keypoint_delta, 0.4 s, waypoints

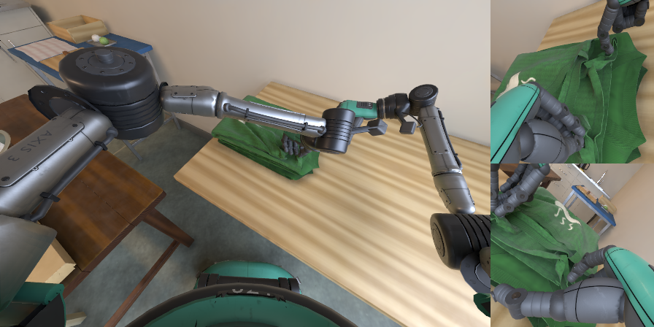R 291 396 427, -31 94 14, -86 -34 39, 35, tips 89 10 100, 21 80 125, 5 41 64, -10 38 58, -21 37 55. L 165 385 320, 7 100 4, 12 4 -99, 0, tips 15 -41 124, 22 -52 126, 4 -50 125, -13 -51 122, -28 -53 109. Base. Head 3 46. Camera 1265, -1 81 59, 100 1 0

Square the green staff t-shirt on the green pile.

R501509500496499501504502498t500500500i500500500m500500500r500500500l501500500 L502509501501500496499500504t502486495i498512496m500502499r500504500l500504500 B500500500
